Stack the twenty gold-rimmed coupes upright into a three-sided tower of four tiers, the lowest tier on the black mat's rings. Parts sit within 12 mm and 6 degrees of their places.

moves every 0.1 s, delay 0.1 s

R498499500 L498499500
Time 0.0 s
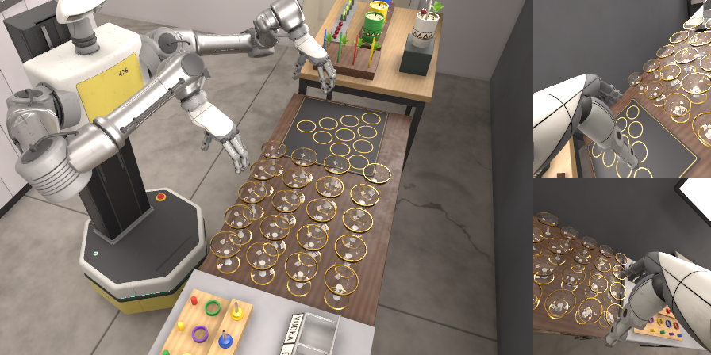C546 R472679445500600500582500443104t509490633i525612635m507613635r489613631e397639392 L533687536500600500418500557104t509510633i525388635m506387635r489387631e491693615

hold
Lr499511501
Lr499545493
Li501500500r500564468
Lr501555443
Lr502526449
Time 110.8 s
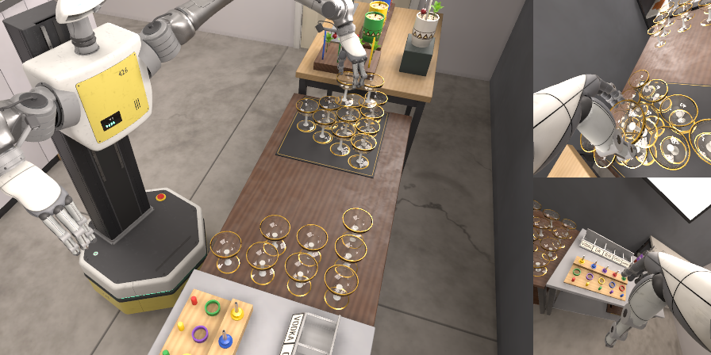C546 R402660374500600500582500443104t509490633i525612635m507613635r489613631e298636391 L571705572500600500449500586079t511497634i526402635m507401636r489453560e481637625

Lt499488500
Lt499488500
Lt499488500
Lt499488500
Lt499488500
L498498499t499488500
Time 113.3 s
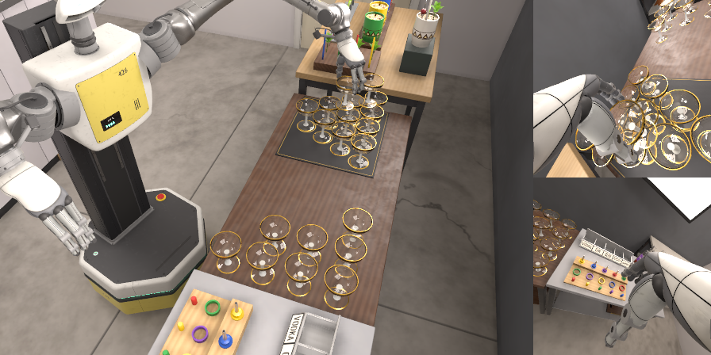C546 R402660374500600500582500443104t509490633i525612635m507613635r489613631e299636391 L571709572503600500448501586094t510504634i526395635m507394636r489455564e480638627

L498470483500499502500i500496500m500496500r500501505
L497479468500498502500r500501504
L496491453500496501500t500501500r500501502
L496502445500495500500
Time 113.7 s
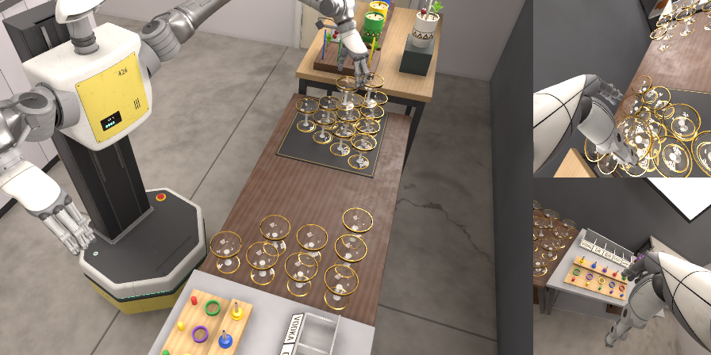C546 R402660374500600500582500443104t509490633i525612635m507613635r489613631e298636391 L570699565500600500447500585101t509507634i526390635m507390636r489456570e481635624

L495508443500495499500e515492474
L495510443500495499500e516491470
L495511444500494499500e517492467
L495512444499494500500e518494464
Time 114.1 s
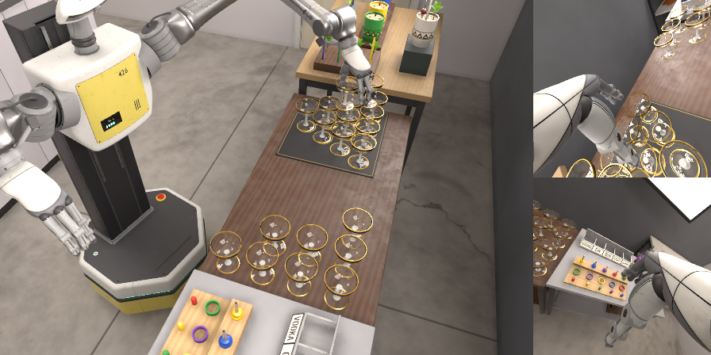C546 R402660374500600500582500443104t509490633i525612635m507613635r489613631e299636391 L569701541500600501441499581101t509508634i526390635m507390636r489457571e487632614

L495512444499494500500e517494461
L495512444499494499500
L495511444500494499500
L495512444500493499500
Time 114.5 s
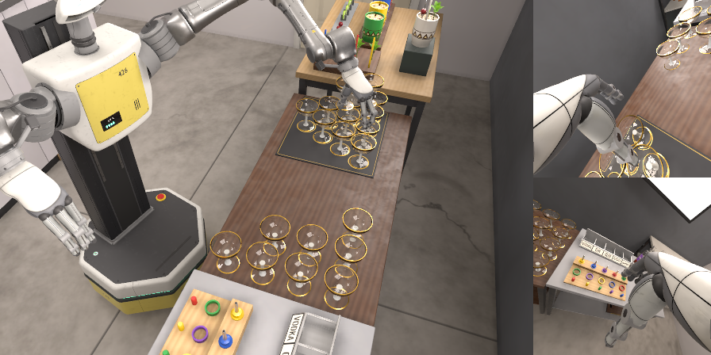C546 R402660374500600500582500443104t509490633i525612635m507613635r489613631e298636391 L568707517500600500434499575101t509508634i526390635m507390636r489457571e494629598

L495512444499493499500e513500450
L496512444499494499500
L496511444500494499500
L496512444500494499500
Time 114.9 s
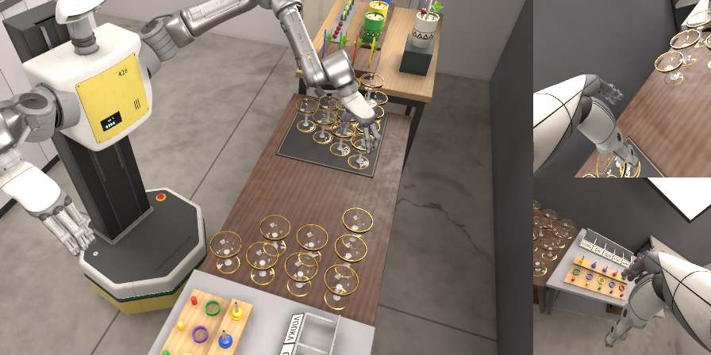C546 R402660374500600500582500443104t509490633i525612635m507613635r489613631e298636391 L566712493500600501427499569101t509508634i526390635m507390636r489457571e500629578

L496512445499494499500e505512446
L496512445499494500500
L496511445499494500500
L496512444500494499500
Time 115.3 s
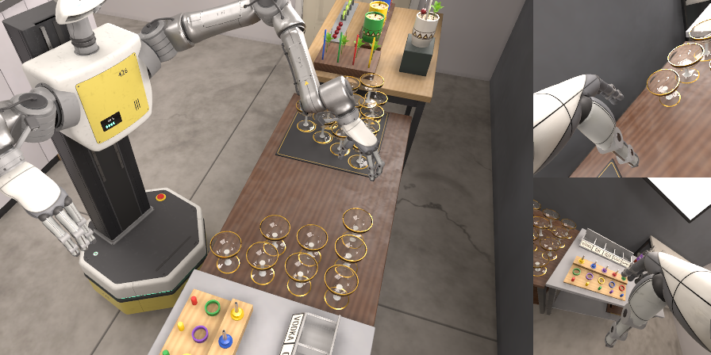C546 R402660374500600500582500443104t509490633i525612635m507613635r489613631e298636391 L565717469499600501421499562101t509508634i526390635m507390636r489457571e502633556

L497512445500494499500e492523440
L497513447499495499500
L497514453499496499500
L498515469
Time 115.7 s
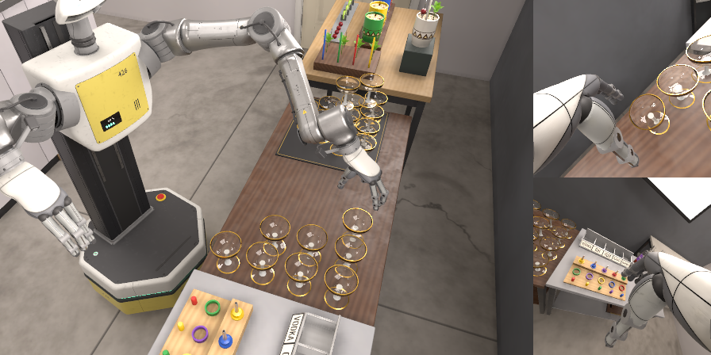C546 R402660374500600500582500443104t509490633i525612635m507613635r489613631e298636392 L564723445499600501417499555101t509508634i526390635m507390636r489457571e500642533

L499513485500498499500
L500508497
L500502501
hold
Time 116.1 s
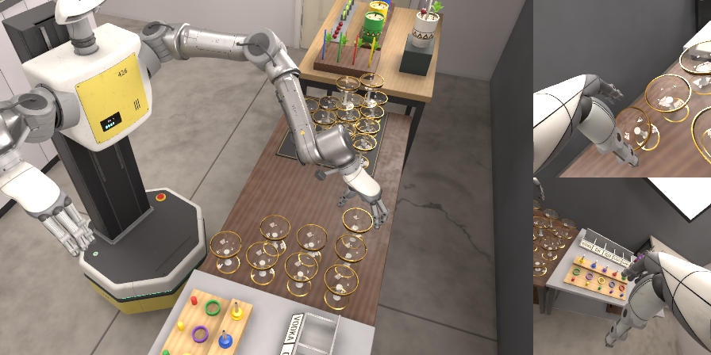C546 R402660374500600500582500443104t509490633i525612635m507613635r489613631e298636392 L563728436500600501415499553101t509508634i526390635m507390636r489457571e497650523

hold
hold
hold
L500499503
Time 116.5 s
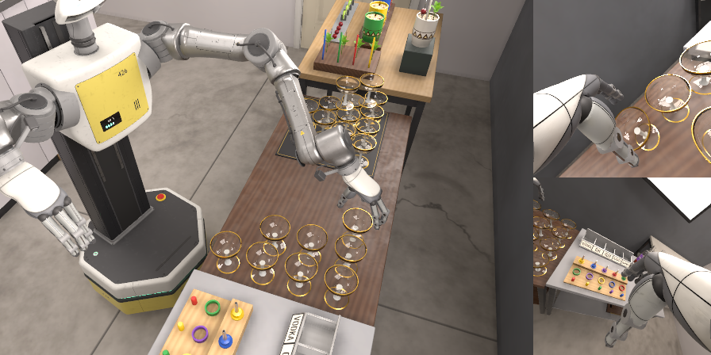C546 R402660374500600500582500443104t509490633i525612635m507613635r489613631e298636392 L563728436500600501415500553101t509508634i526390635m507390636r489457571e497650523

hold
L500499503
hold
hold
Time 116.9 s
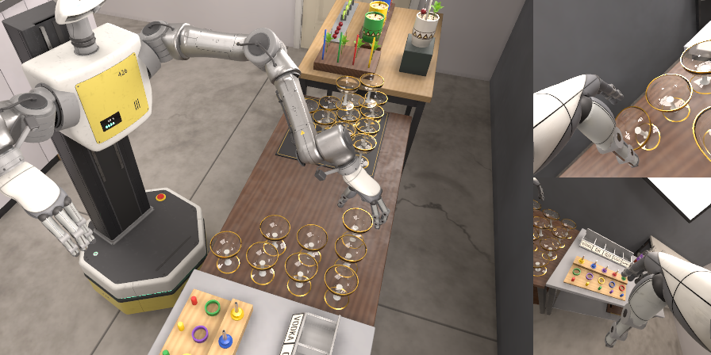C546 R402660374500600500582500443104t509490633i525612635m507613635r489613631e298636392 L563728436500600501415500553101t509508634i526390635m507390636r489457571e497650523

hold
L499505502
L499511502499500500500t500498500i500502500m500501500
L499515502t501494500i500505500m500504500
L499515502t501491500i500508500m500508500e498510495
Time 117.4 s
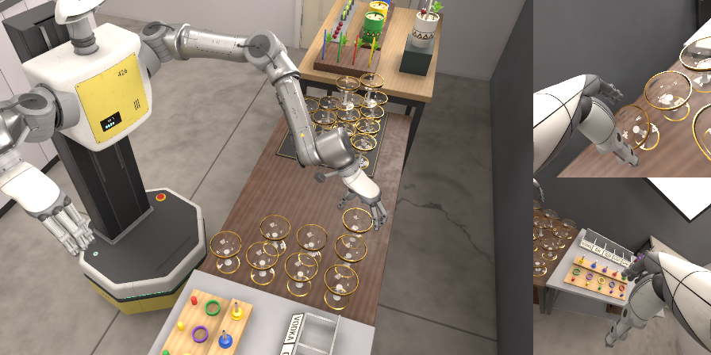C546 R402660374500600500582500443104t509490633i525612635m507613635r489613631e298636392 L563731436500600500415500553099t509506634i526392636m507390636r489457571e498651523

L499511501t502490500i500510500m500510500
L499505501t502490500i500510500m500511500
Lt500499500i500504500m500505500
Lt500497500i500499500m499500500
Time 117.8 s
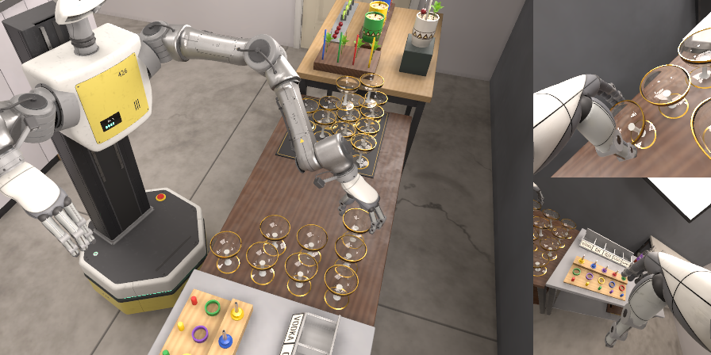C546 R402660374500600500582500443104t509490633i525612635m507613635r489613631e298636392 L563736436500600500415500553080t511497634i526402635m507400636r489457571e497654522

Lt500491501i500501501m499501500r500500499
Lt501485501i499504501m500504500r500500497
Lt501484500i499507500m500506499
L500493502t500486500m500507499r500500497
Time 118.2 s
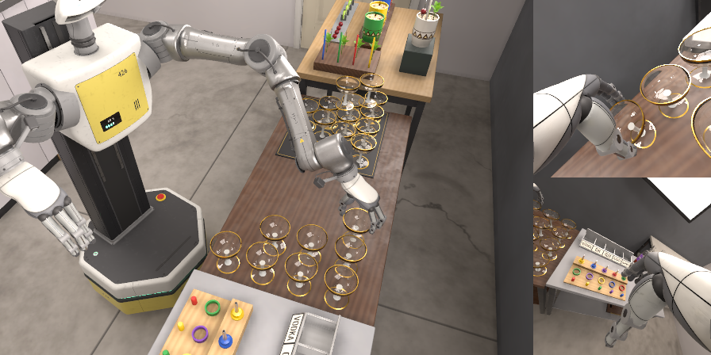C546 R402660374500600500582500443104t509490633i525612635m507613635r489613631e298636392 L563736436500600500415500553079t511495634i526401636m507399636r489457569e497654522

L500484503t500487500r500500497
L501468508t500487500r500500497
L502457516500499500500t500487500m500507500r500500497
L504453526500498500500t500487500r500499497e502467521
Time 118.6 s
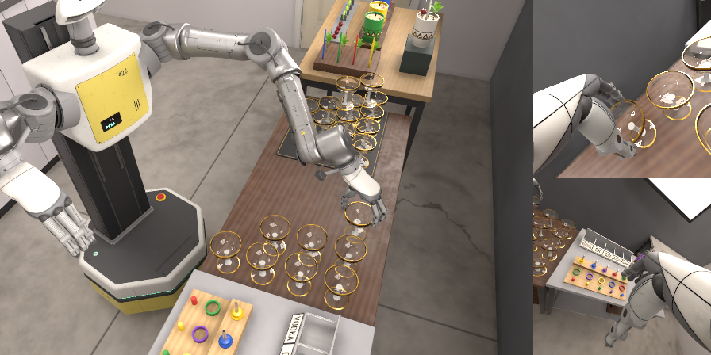C546 R402660374500600500582500443104t509490633i525612635m507613635r489613631e298636392 L564727438500600500415500553078t511495634i526401635m507400635r489457566e498650524

L505457536500497500500t500487500r500499497
L508464544500496500500t500487500r500499497
L510472550500495501500t499487500
L511479553501494501500t499487500r500499498e503482538
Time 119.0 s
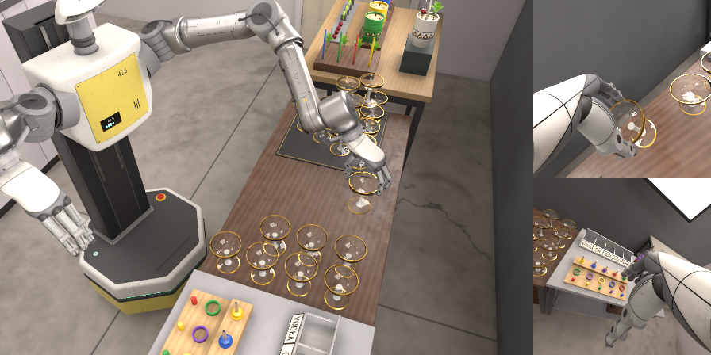C546 R402660374501600500582500443104t509490633i525612635m507613635r489613631e298636392 L567711453501600500412501548079t511495634i526401635m507400635r489455562e499635538

L510484554501494500500t499487500e501483538
L510488555500493500500t499487500r500498499e501487538
L510491557500493501500t499487500e500491539
L511494557500493501500t499487500
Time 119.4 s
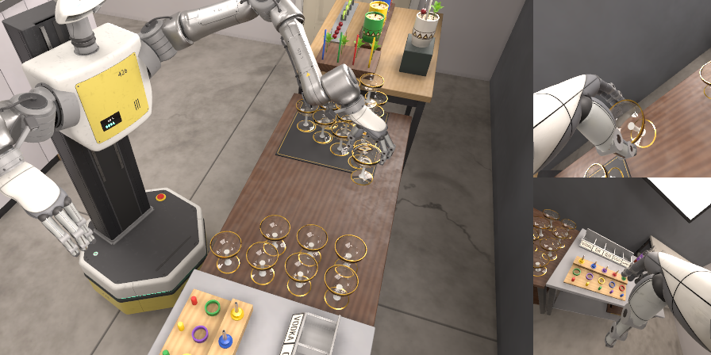C546 R402660374501600500582500443104t509490633i525612635m507613635r489613631e298635392 L571704476501600500408501540079t511495634i526401635m507400635r489454560e500627556

L511497556500493500500t499487500e502505542
L511498556501493500500t499487500
L511499557501493501500t499487500
L510499556500493501500t498487500m501507500
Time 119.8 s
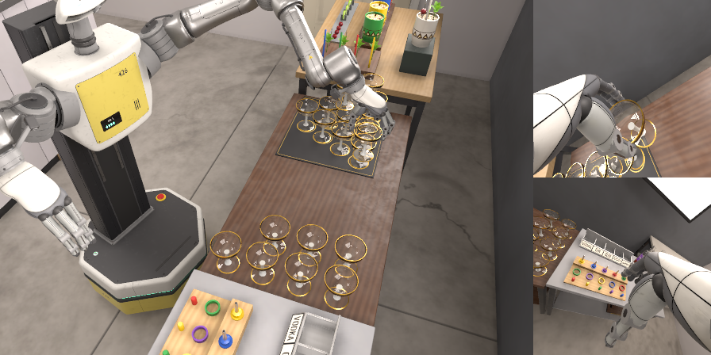C546 R402660374500600500582500443104t509490633i525612635m507613635r489613631e298636392 L576703499500600500405500530079t511495634i526401635m507400635r489453560e499627575

L510499556500493500500t498487500
L510499556500493500500t498487500
L511500556500493500500t498487500
L511500556501493500500t498487500m500507500
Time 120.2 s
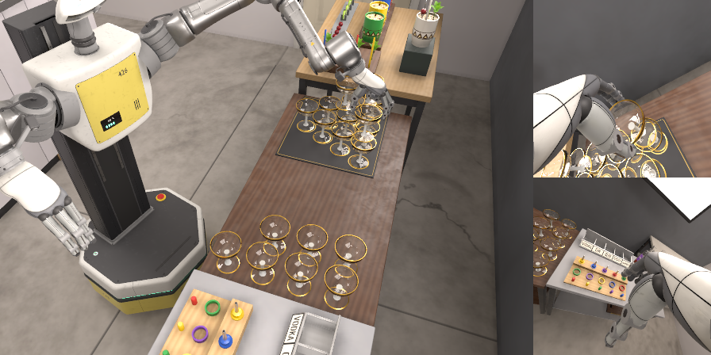C546 R402660374500600500582500443104t509490633i525612635m507613635r489613631e298636392 L580703523500600499402500520079t511495634i526401635m507400635r489453560e497629591

L511500555501494500500t498487500
L510500553500495500500t498487500
L509500549500495500500t498487500
L506501537500496500500t498487500
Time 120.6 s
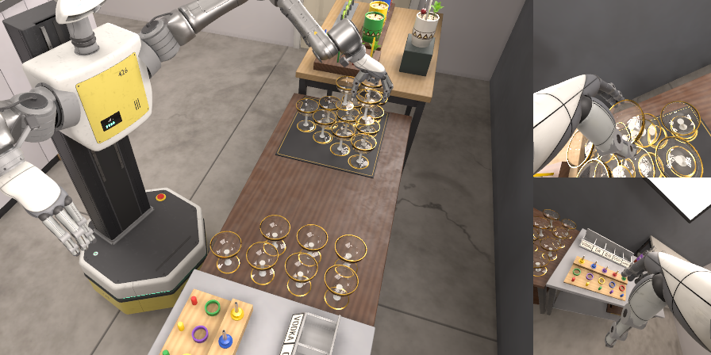C546 R402660374500600500582500443104t509490633i525612635m507613635r489613631e298636391 L585704546500600500401500512079t511495634i526401635m507400635r489453560e493631604

L503501523t498487500
L501500510501499500500t498487500
Lt498487500
Lt498487500
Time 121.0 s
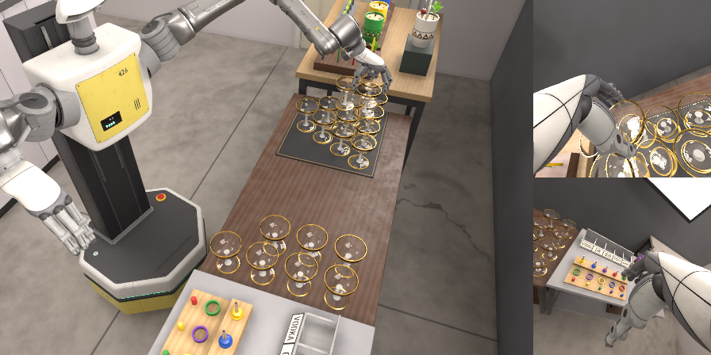C546 R402660374500600500582500443104t509490633i525612635m507613635r489613631e298636391 L586705554500600500400500509079t511495634i526401635m507400635r489453560e491633609

L499498500t498487500
L499499500t498487500
L498503500t498487500
L497507500499500499500t498487500
L498508500t498487500
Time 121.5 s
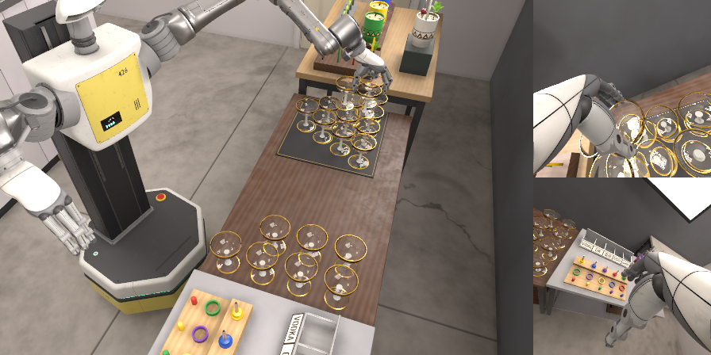C546 R402660374500600500582500443104t509490633i525612635m507613635r489613631e298636391 L586705554500600501400500509079t511495634i526401635m507400635r489453560e491633609

L499508501t498490500i500505501m500505500
L499506501t499497500i500502500m500502500
Lt500501500i500499500m500499500
L499500500
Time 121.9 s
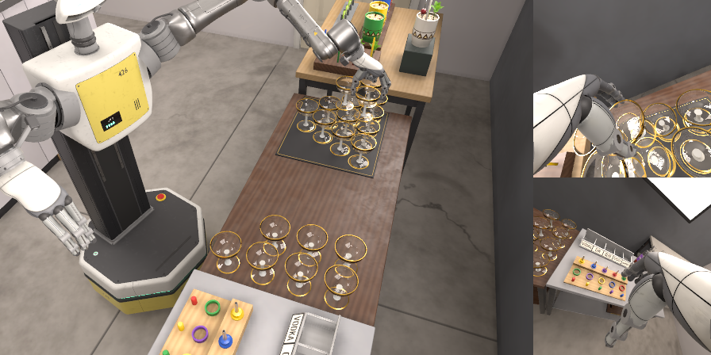C546 R402660374500600500582500443104t509490633i525612635m507613635r489613631e298636391 L586709554500600500400501509079t511496634i526401636m507400635r489453560e491634609

Li500499500m500499500
Lt500501500i500499500m500499500
Lt500503500i500497500m500497500
Lt499507500i500494500m500494500r500501503
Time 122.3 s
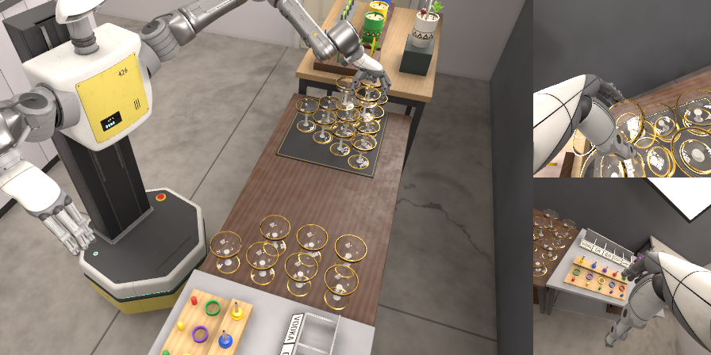C546 R402660374500600500582500443104t509490633i525612635m507613635r489613631e298636391 L586709554501600500400501509083t511498634i526399635m507398635r489453560e491635609

Lt499506500m500495500r500501506
L498499500m500498500r500501506
Lr500501506
Lr500502505
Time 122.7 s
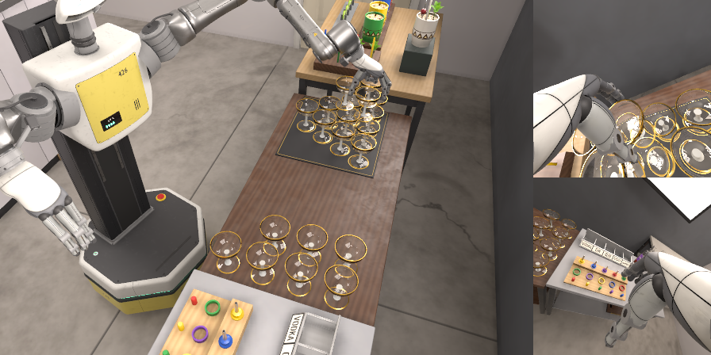C546 R402660374500600500582500443104t509490633i525612635m507613635r489613631e298636391 L586710554501600500400501509095t510504634i526394635m507393635r489454566e491635609

Lr500502504
hold
hold
L499492501
L499483501500499501500t500502500i499498500m499498500
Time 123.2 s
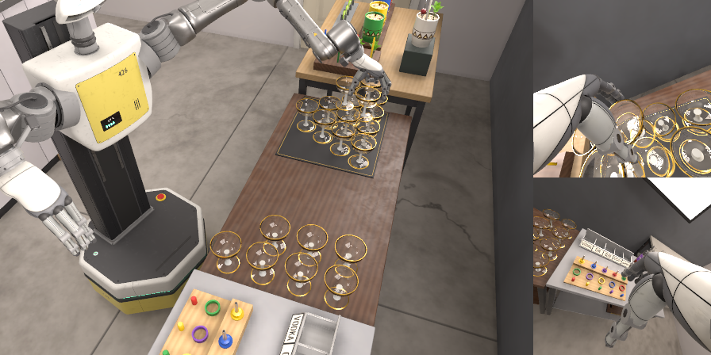C546 R402660374500600500582500443104t509490633i525612635m507613635r489613631e298636391 L586710554501600500400501509095t510504634i526394635m507393635r489457571e491635609

L498475497500500501500t499504500i499497500m499497500
L495474491500501500500
L489485478501503500500m500498500e501491491
L483497464500506500500e505493485
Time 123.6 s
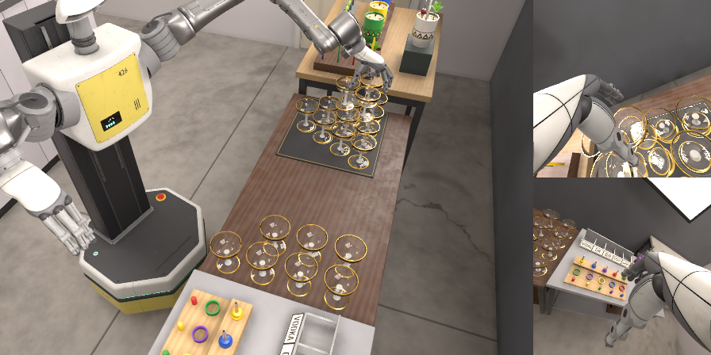C546 R402660374500600500582500443104t509490633i525612635m507613635r489613631e298636391 L585701552500600500400500509101t509508634i525391635m506391635r489457571e490632610

L479506454500508500500e508496482
L477509450500509500500e509499480
L477510449500510500500e510499477
L477511449500511500500e510500476
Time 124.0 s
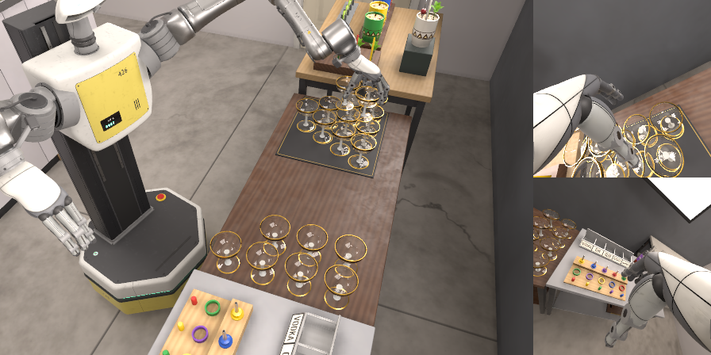C546 R402660374500600500582500443104t509490633i525612635m507613635r489613631e298636391 L577702534500600500402500519102t509508634i525390635m507390635r489457571e492630603

L476510450499511500500e511501475
L476510450499511500500e511502472
L477510450499511500500e510503471
L477510449500512500500e510504469
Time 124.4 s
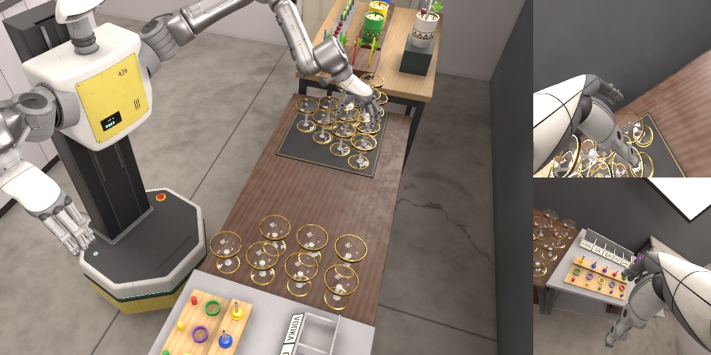C546 R402660374500600500582500443104t509490633i525612635m507613635r489613631e298636391 L568707512500600500406500535102t509508634i525391635m507390635r489457571e496630593

L477510450500512500500e510504467
L477510450499512500500e509504466
L477510450499512500500e508506465
L477510450499512500500e507508463
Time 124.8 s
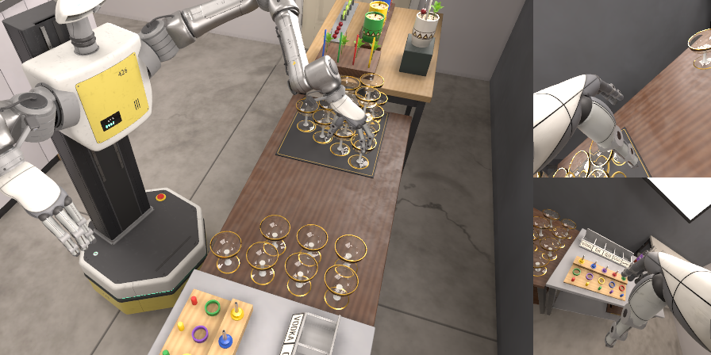C546 R402660374500600500582500443104t509490633i525612635m507613635r489613631e298635391 L559712491500600501414500550102t509508634i525391635m507390635r489457571e500631580

L477510450500512500500e505508462
L477510450500512500500e504508460
L477510450499512500500e503510459
L477510451499511500500e501510459
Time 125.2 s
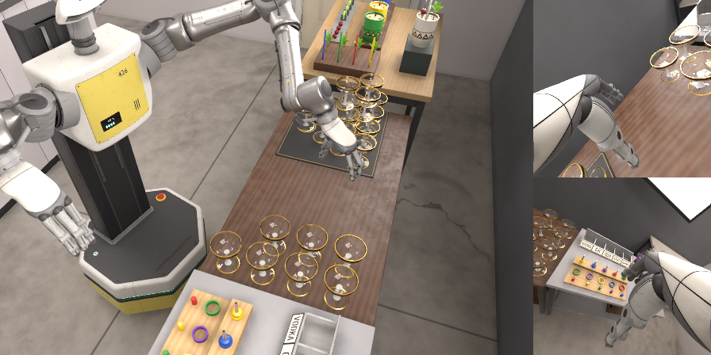C546 R402660374500600500582500443104t509490633i525612635m507613635r489613631e298636391 L549717469500600501424499565102t509508634i525391635m507390635r489457571e503634565

L477510451499511500500e499511458
L477510450499511500500e497513456
L477510450499510500500e494513455
L478510451499509500500
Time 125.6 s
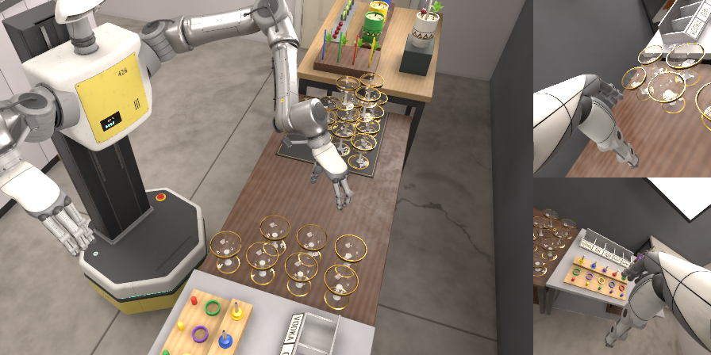C546 R402660374500600500582500443104t509490633i525612635m507613635r489613631e298635392 L540721447500600501436499576102t509508634i525391635m507390635r489457571e502638547

L479509453499509500500
L480509457499508499500
L486508470499505499500
L492507483
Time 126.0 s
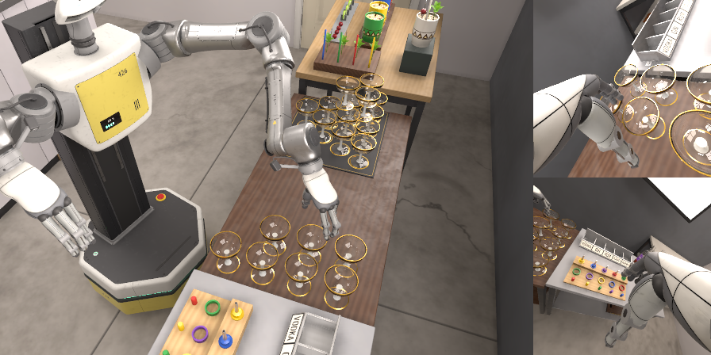C546 R402660374500600500582500443104t509490633i525612635m507613635r489613631e298636391 L531726426500600500446499584102t509508634i525391635m507390635r489457571e499644530

L496503494499501500500
Le498501494
L500499502
hold
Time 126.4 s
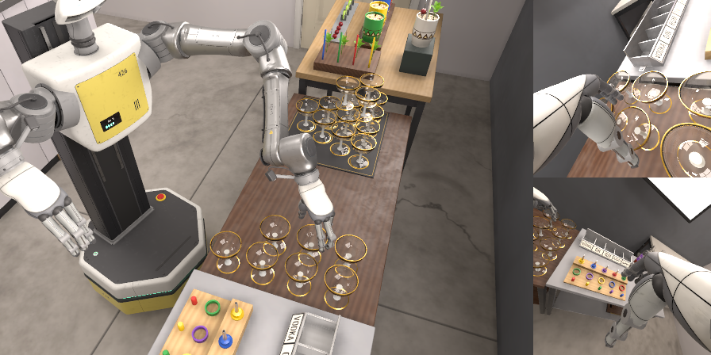C546 R402660374500600500582500443104t509490633i525612635m507613635r489613631e298636391 L529728421500600500448500585102t509508634i525391635m507390635r489457571e497646525

hold
hold
hold
L500499503
hold
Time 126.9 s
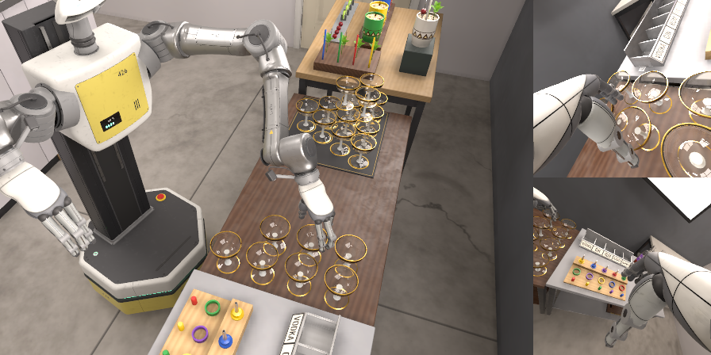C546 R402660374500600500582500443104t509490633i525612635m507613635r489613631e298636392 L529728421500600500448500586102t509508634i525391635m507390635r489457571e497646525

hold
hold
L500506501
L500512501t500498500i500502500m500501500
L500516502t501495500i500506500m500505500
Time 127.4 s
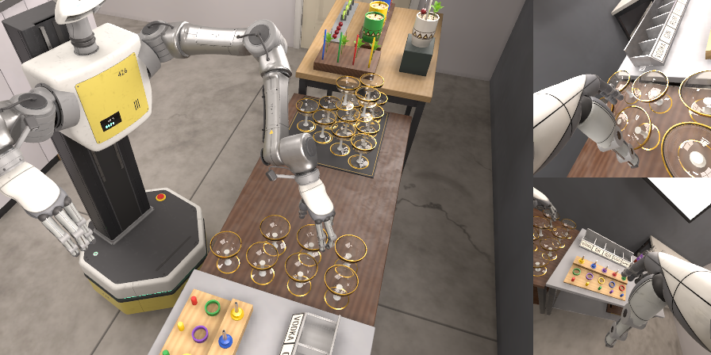C546 R402660374500600500582500443104t509490633i525612635m507613635r489613631e298636392 L529729421500600500448500585102t509508634i525391635m507390635r489457571e498646525

L499515502t501492500i500509500m500508500
L499510501500500500500t502491500i500510500m500510500
L499506501t502490500i501510500m500511500
Lt501496500i500505500m500505500
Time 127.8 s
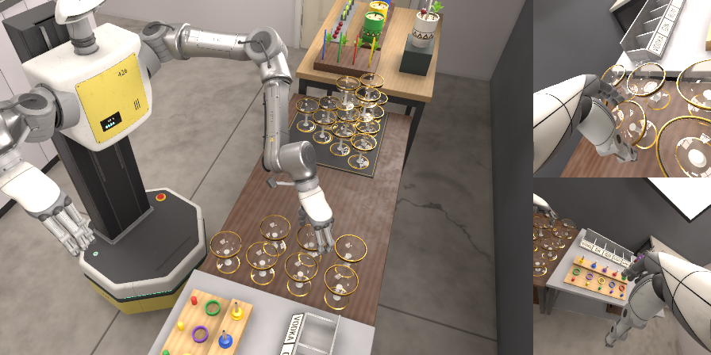C546 R402660374500600500582500443104t509490633i525612635m507613635r489613631e298636391 L529735421500600500448500586085t510500634i525400635m507397635r489457571e498650524

Lt500499500i500501500m501500500
L500500502t500493501i499502501m500501500
Lt501488501i500505501m500504500r500500497
L500498502t501485501i500507501m500506500
L500492502t500486500m500507499r500500497
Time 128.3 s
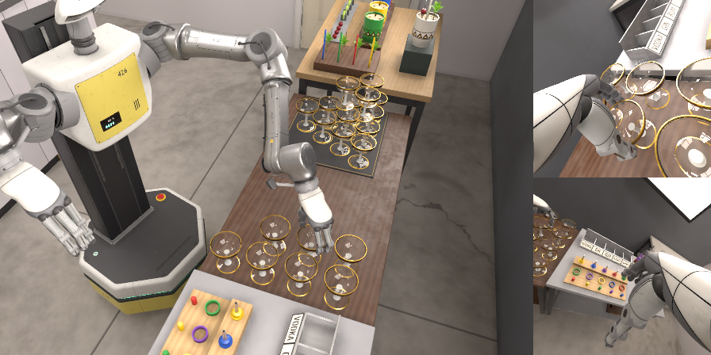C546 R402660374500600500582500443104t509490633i525612635m507613635r489613631e298636391 L529736422500600500448500585079t511497634i526402636m507401635r489457569e498651524

L500484503t500487500i499507500r500500497
L500470510t500487500r500500497e499478508
L500460519t500487500r500500497
L502458533t500487500m500506500r500499497
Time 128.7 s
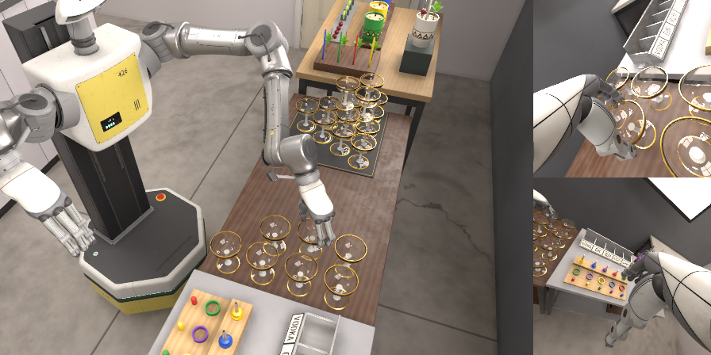C546 R402660374500600500582500443104t509490633i525612635m507613635r489613631e298636392 L530727424500600500448500585079t511497634i526403636m507401635r489457566e498646527

L503466544t500487500r500499497
L504475552t500487500r500499497e506477546
L505482555t500487500e505482548
L506487556t500487500r500499498e503486549
